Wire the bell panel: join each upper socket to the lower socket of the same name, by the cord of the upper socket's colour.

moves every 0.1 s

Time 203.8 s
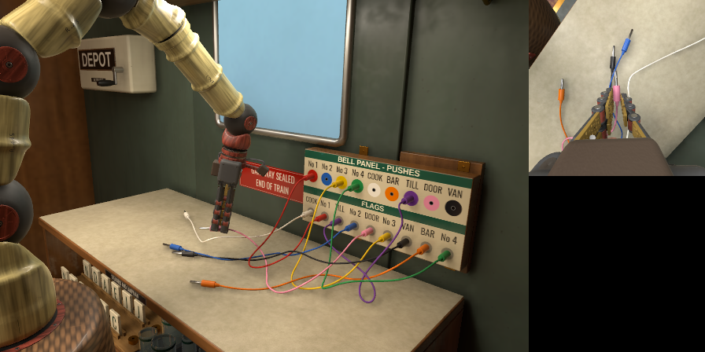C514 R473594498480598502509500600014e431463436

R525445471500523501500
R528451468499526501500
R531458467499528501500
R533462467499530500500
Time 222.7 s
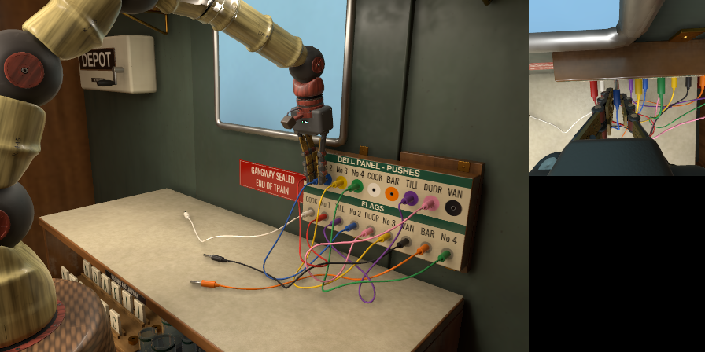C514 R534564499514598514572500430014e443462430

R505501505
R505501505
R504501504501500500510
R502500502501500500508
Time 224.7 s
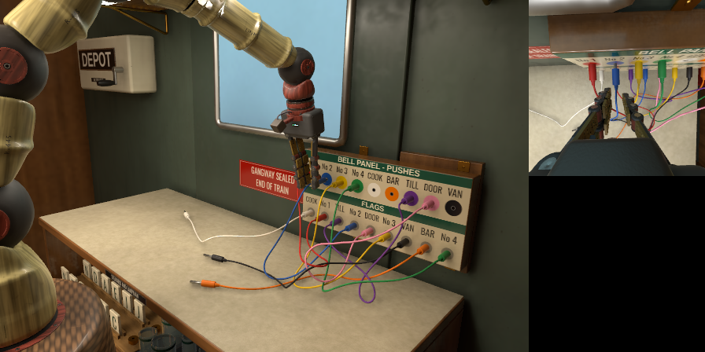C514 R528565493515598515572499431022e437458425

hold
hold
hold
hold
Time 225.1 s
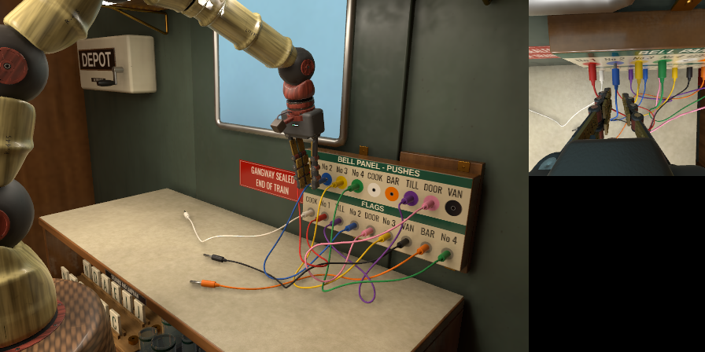C514 R528565493515598515572499431021e438458425

hold
hold
hold
hold
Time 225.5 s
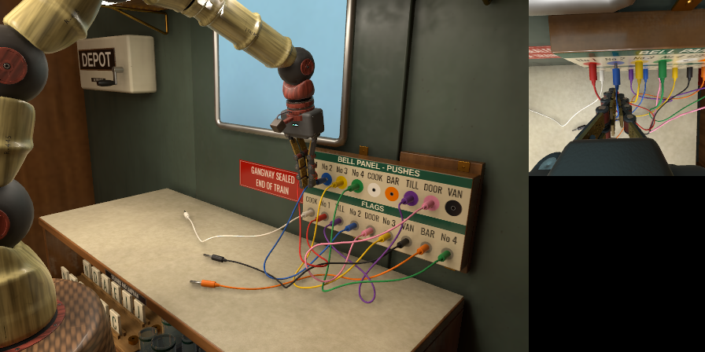C514 R528565493515598515572499431003e438458425

hold
hold
hold
R503498502
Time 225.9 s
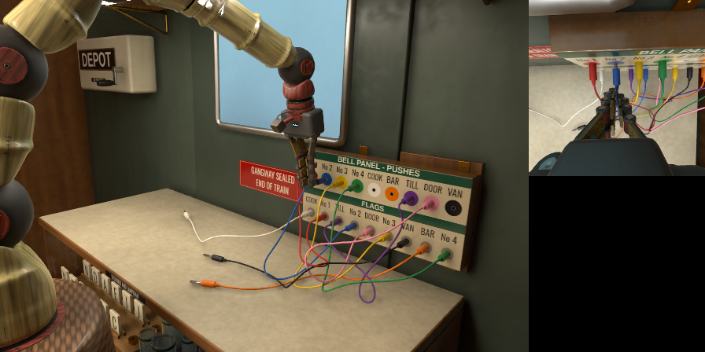C514 R528565493515598515572500431003e438458425

R507497505
R510498508
R512498510
R514499513
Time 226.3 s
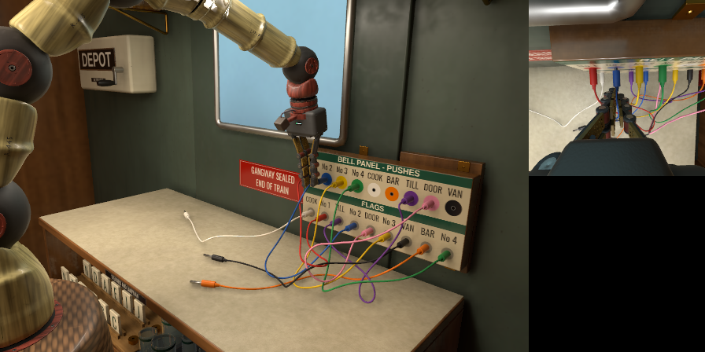C514 R530565495514598514572500431003e441460427

R514499513
R511499509
R510498506
R507498503
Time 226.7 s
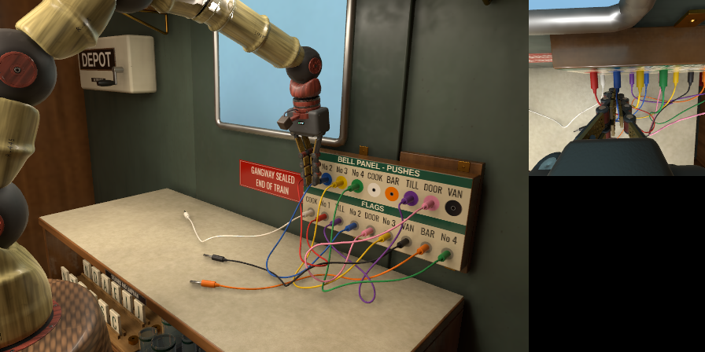C514 R531565496512598513573500431003e443462429

R503498500
R501498498
R500498497502500498525
R501497497
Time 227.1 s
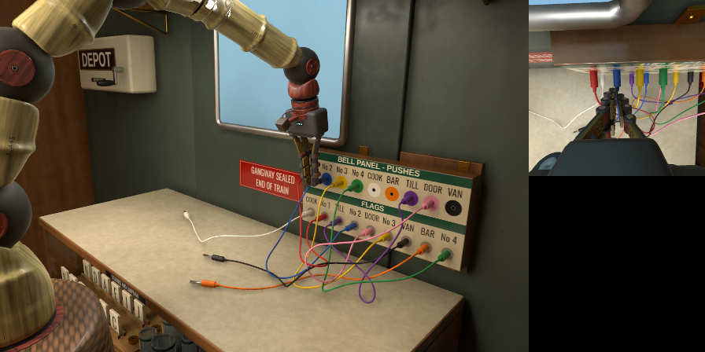C514 R530565495514598514573500431003e441461428

hold
hold
hold
hold
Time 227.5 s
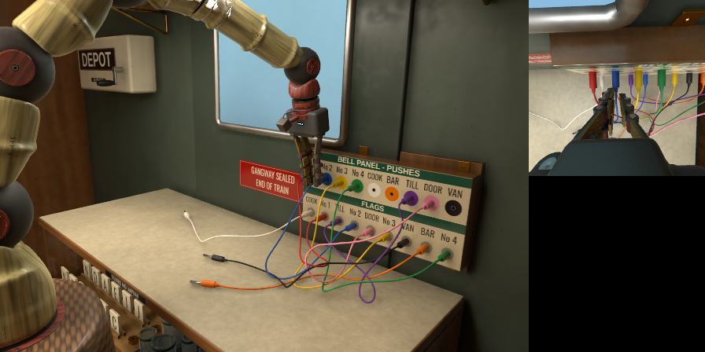C514 R531565495514598515572500431013e440460427

hold
R498498499
hold
hold
hold
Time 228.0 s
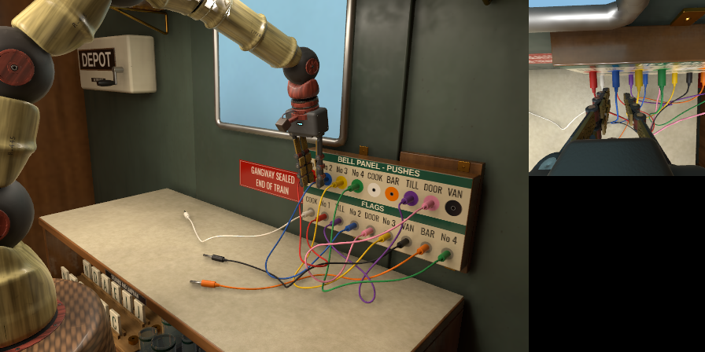C514 R531565495515598515572500431028e440460427

hold
R497493497
R495488495
R491481490
R486479486500498500500
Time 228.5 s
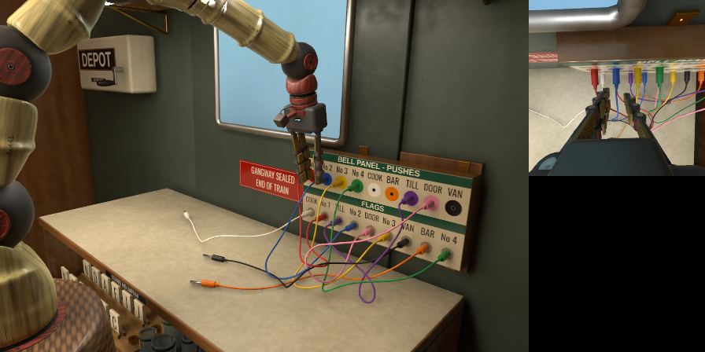C514 R529562494515598515572500431028e437458425

R478479484500491500500
R471483485500484500500
R466491489500476500500
R465500492499471500500
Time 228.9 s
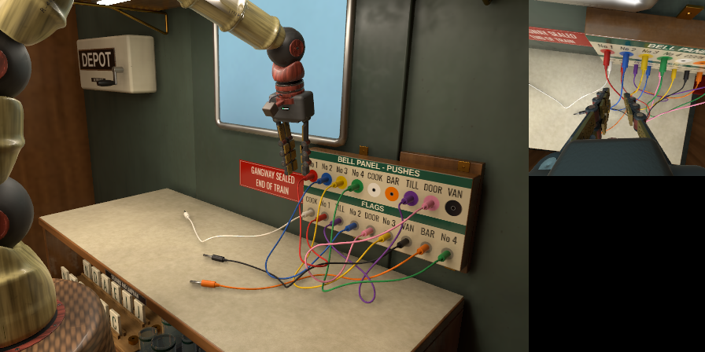C514 R519555488512598518585499447028e429453418

R465507496499468501500
R467511498499468501500
R469514499500468501500
R469516498500468500500
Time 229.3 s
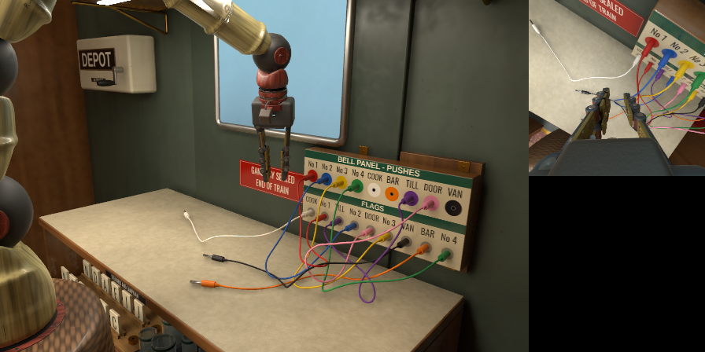C514 R505560488503598521599499488028e424451416

R469518499500468500500
R470519500500468500500
R470522501500468501500
R471523501500468500500
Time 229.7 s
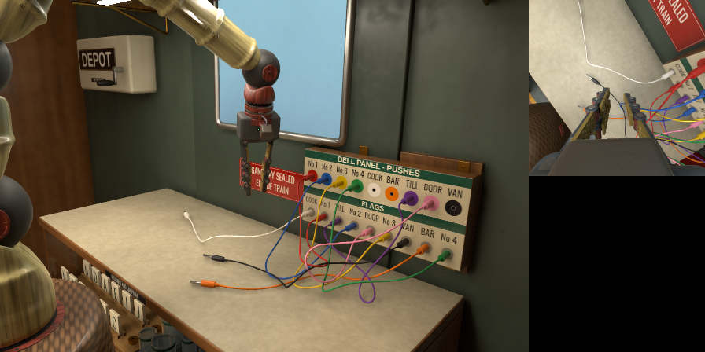C514 R493568488494598520595500532028e424452416

R471526501500468500500
R471528502500468500500
R473530502500469500500
R474533502500470500500
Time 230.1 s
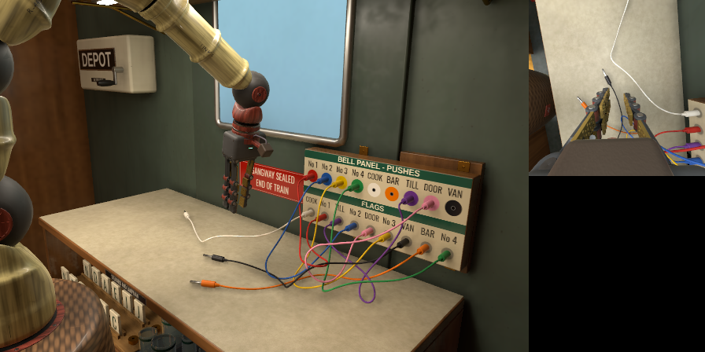C514 R482580489486598515572500570028e425455420

R477536502500474500500
R480536501500478500500
R487530500500485500500
R492523499500492500500
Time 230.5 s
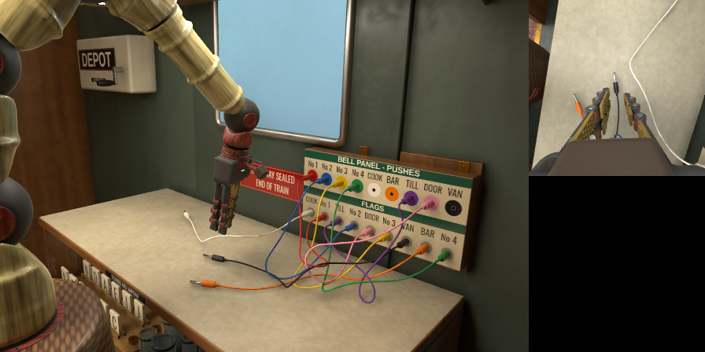C514 R474594490482598509547500588028e428459427

R497515499501497500500
R498509499
R500503499
R500501499500500500500
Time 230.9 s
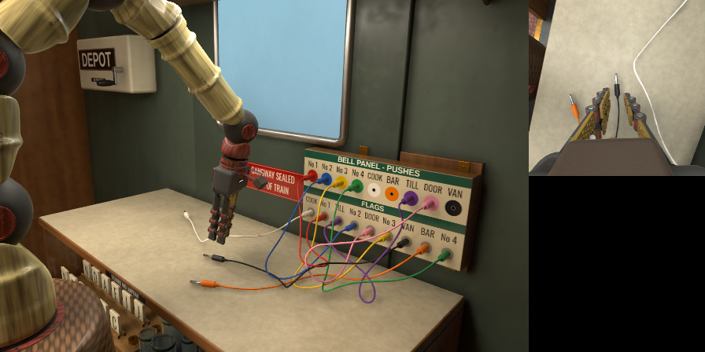C514 R473599490481598509544500590028e430461429

R500499499
hold
hold
R499502499500499500500
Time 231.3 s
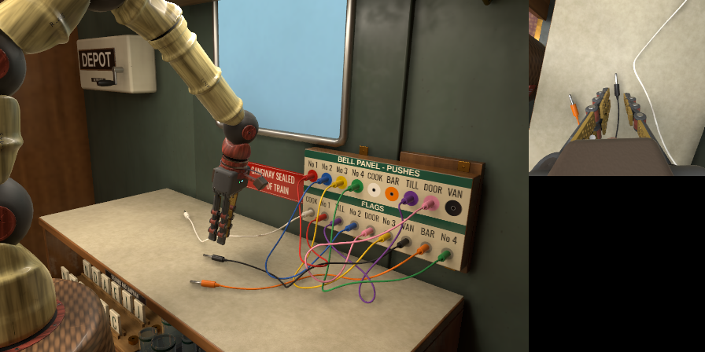C514 R473600490481598509544500590028e430461429

R499507499500498500500
R499515499
R499521499
R499525499501499500500
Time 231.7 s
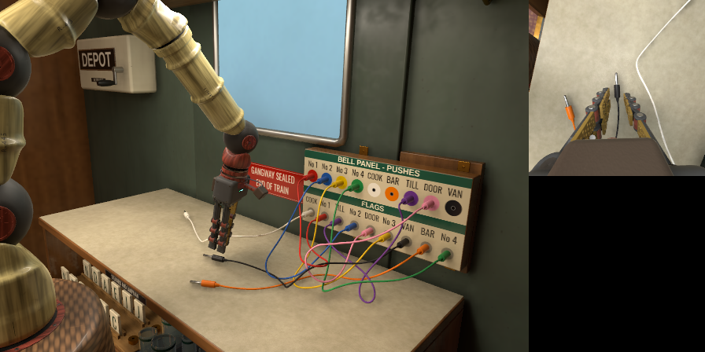C514 R473607491481598509542500591028e432464431

R499524499
R500519498
R500513499500500499500
R499508499
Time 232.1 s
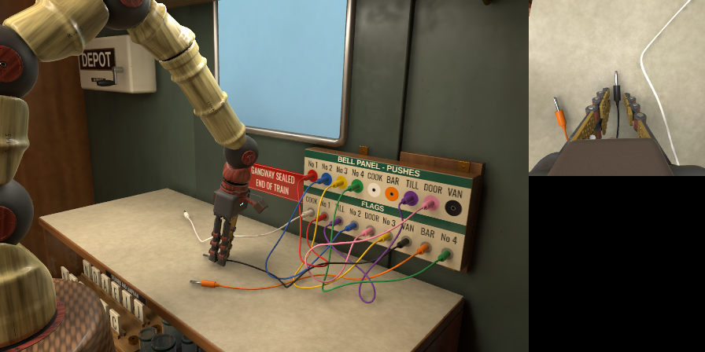C514 R473614491481598509541500591028e436468435

R499504499
hold
R499502499500500500472
hold
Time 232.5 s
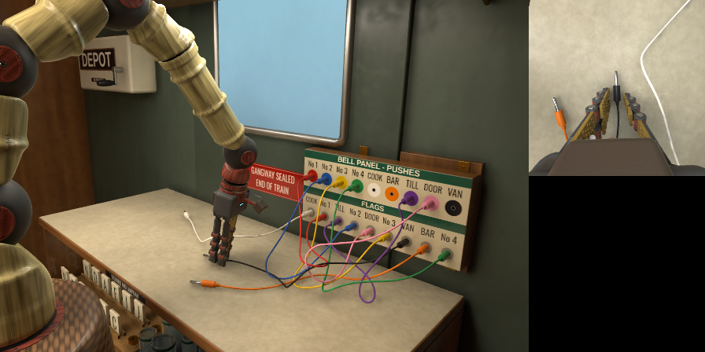C514 R473615491482598508542501591028e436468435

hold
hold
hold
R500501500502500500500
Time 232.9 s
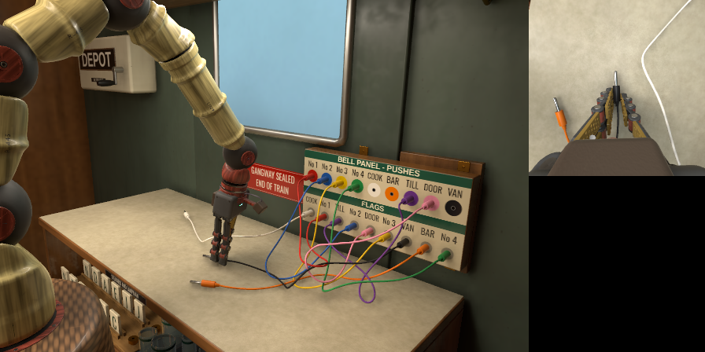C514 R473615490481598507542501591015e436468436

R500501500
hold
hold
hold
R500491499
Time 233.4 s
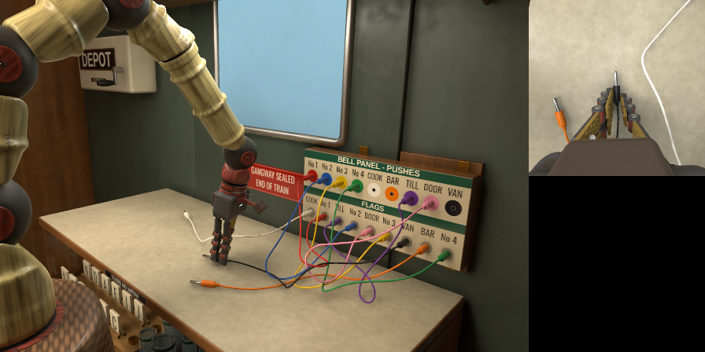C514 R473615490481598508542501591014e436468435

R500479497501501500500
R503461494500503500500
R507449489500505500500
R516441484500510500500
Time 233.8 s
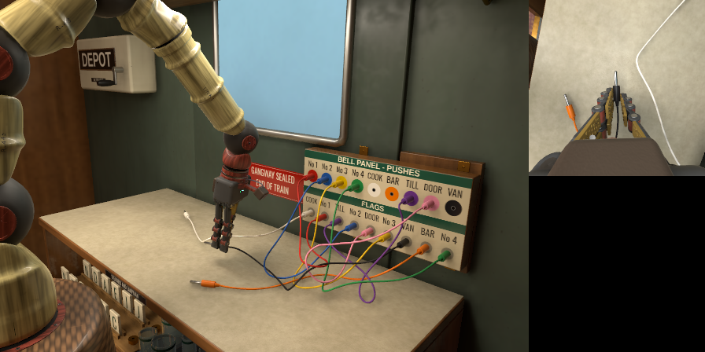C514 R475602489482598510545500589014e431462429

R524440478500514501500
R532443474499518501500
R537448471499521501500
R541455469499523500500
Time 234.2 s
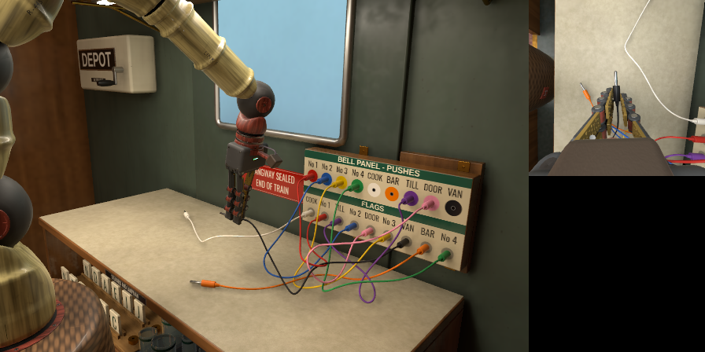C514 R486581480484598514565500576014e427455418

R544459469500525500500
R546464468500525500500
R549468468500526500500
R550472469499526500500
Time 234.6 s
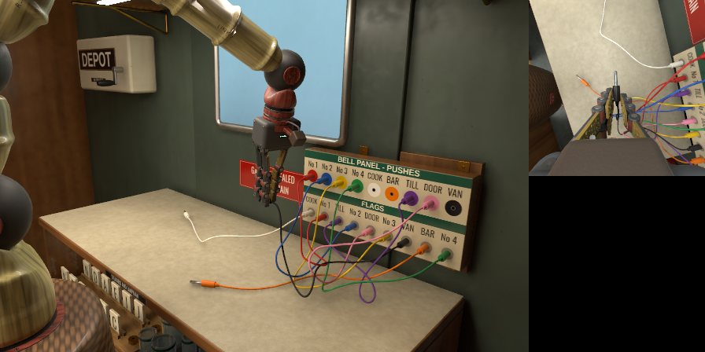C514 R505566468489598519587500550014e428452411

R550475469499526500500
R551477470499526499500
R552480470500527499500
R553482471500527499500
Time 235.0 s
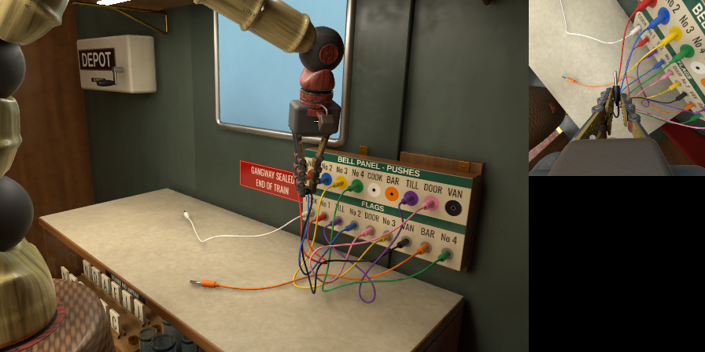C514 R525557456496598521599500515014e435453408

R553485471500527499500
R554488472500527499500
R554492472500527499500
R555496473500527499500
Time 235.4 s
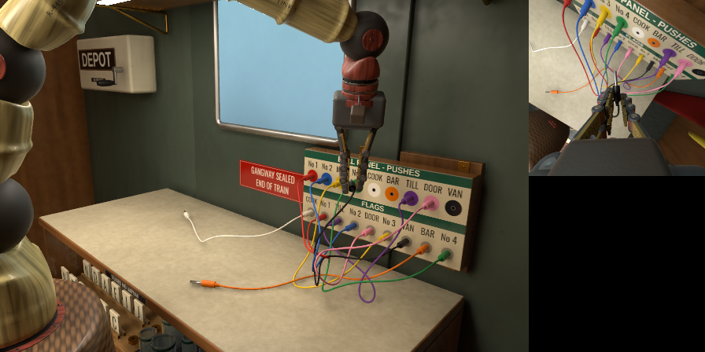C514 R547553445504598521598501478014e446457406

R556500475500527499500
R555506478500526499500
R554512481499525499500
R549517488499521499500
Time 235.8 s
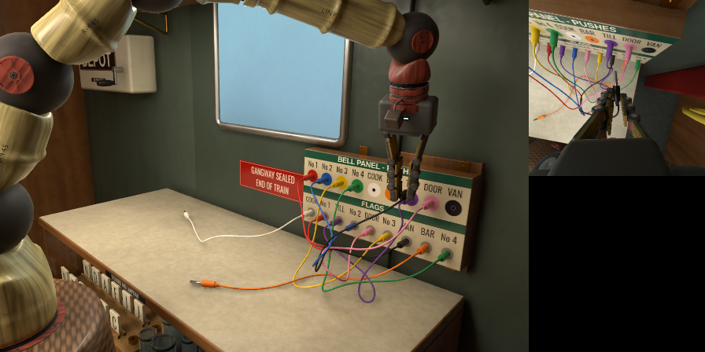C514 R570555436511598517583501445014e460466406

R542519496500517499500
R531518503500511498500
R520513507500506498500
R511508508
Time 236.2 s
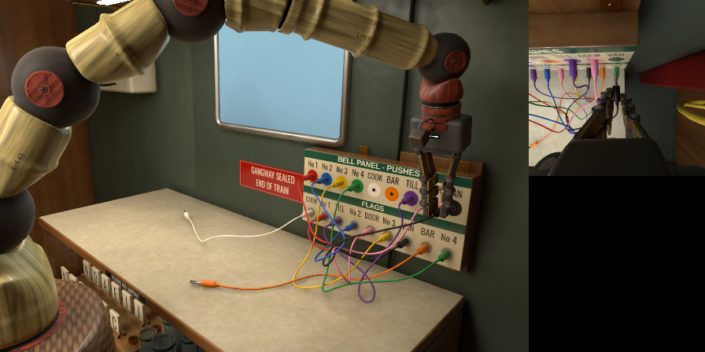C514 R584563435514598515572500431014e471475407

R505505506
R502502504
R500500502
hold
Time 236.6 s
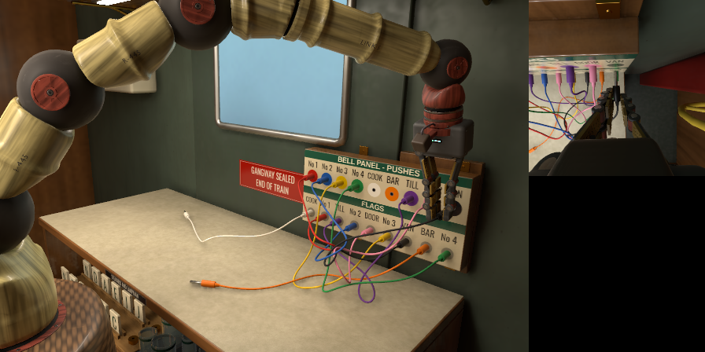C514 R586565437515598515572500431014e473477408

hold
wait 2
R498498501
hold
R498498501
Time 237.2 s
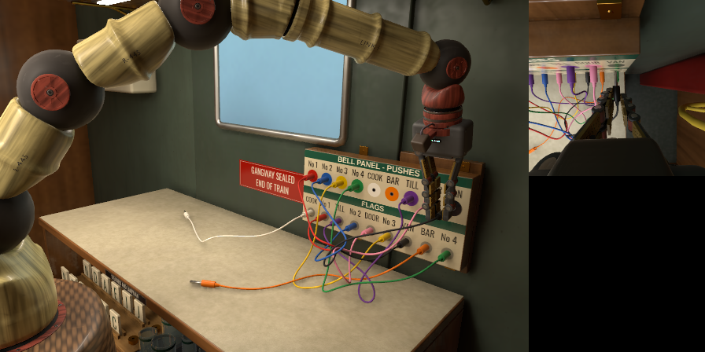C514 R586565438515598515572500431014e473477408

hold
hold
R501498502500501501500
R504497505499502501500
R506498507
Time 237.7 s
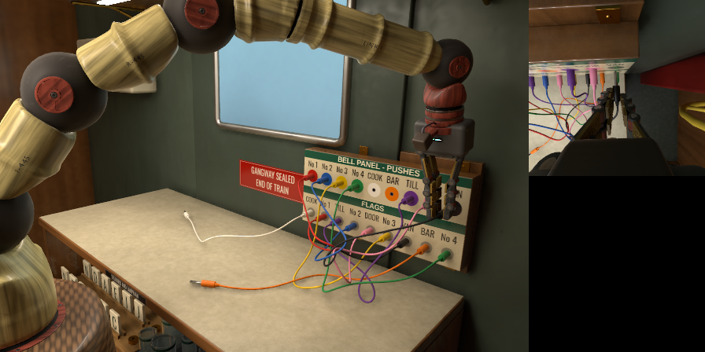C514 R587564439514598514571500430014e475479409

R506498508
R505498507
R504498507
R505498508
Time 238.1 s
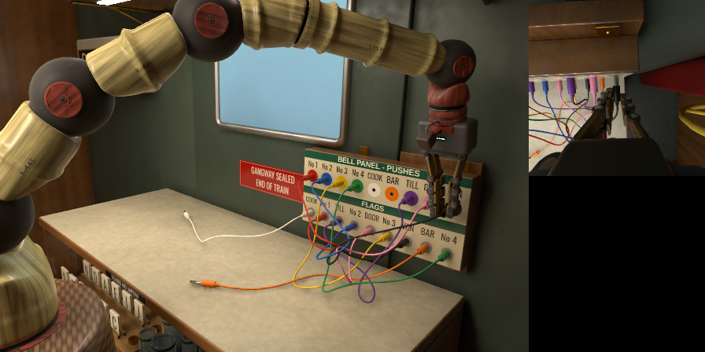C514 R590565441514598513571500429014e477481411

R506498509
R507498510
R507498510
R507499510
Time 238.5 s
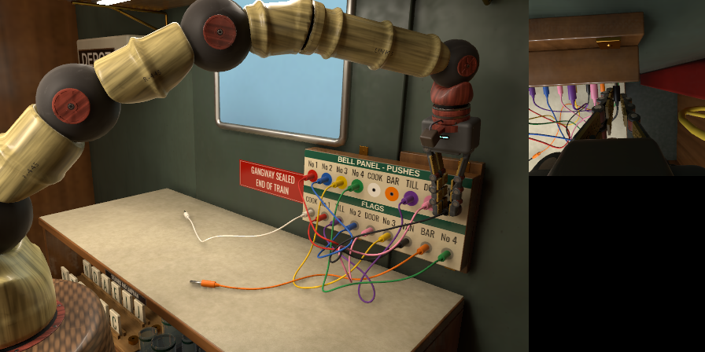C514 R592564444513598513571500430014e480485413

R508499511
R507499510
R506499508
R505499508
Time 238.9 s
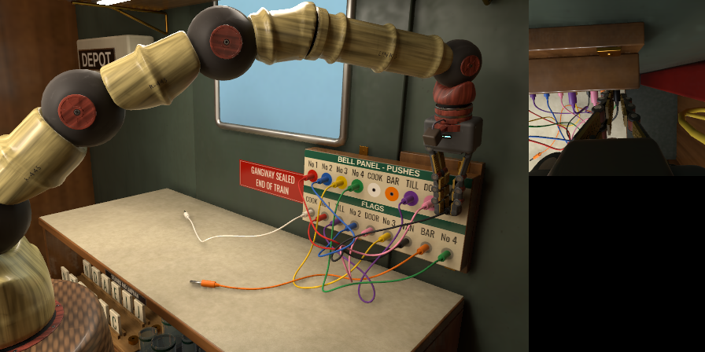C514 R593564445512599512571500430014e483488414

R505499508502500498500
R502499505
R500499503
R498499501
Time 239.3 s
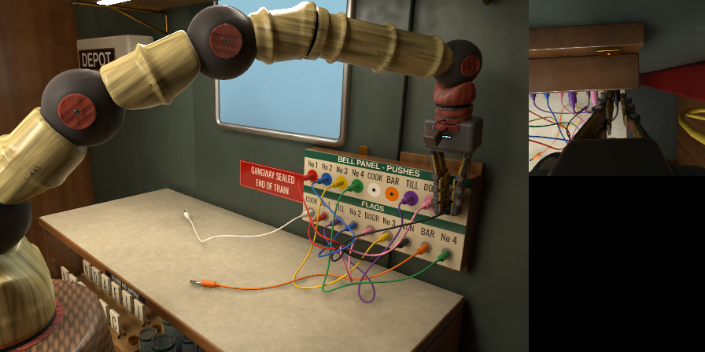C514 R593565445512598513571500430014e483488414

R497499500
hold
hold
R497499501
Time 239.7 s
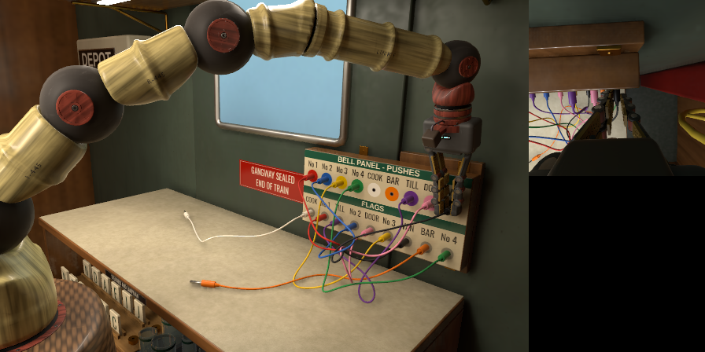C514 R593565445513598513571500430014e481486413

R497499501501500500514
hold
hold
hold
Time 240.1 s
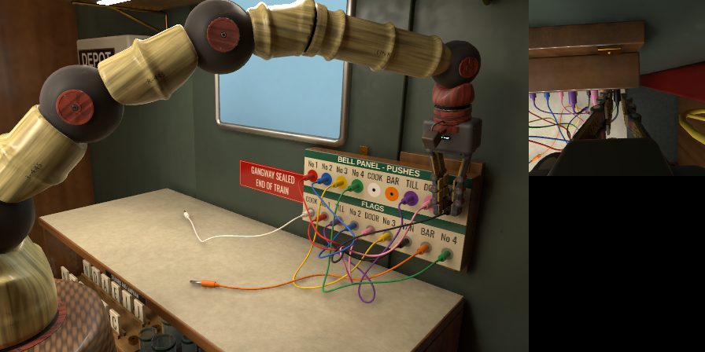C514 R593565445513598514571500430019e481486413

hold
hold
R498497499
R497493497
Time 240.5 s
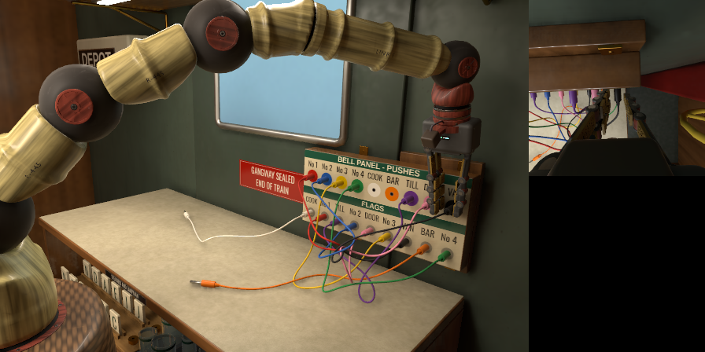C514 R593565445513598514571501430028e480485413

R495488495
R491481491
R485478489500499499500
R473478488500494499500
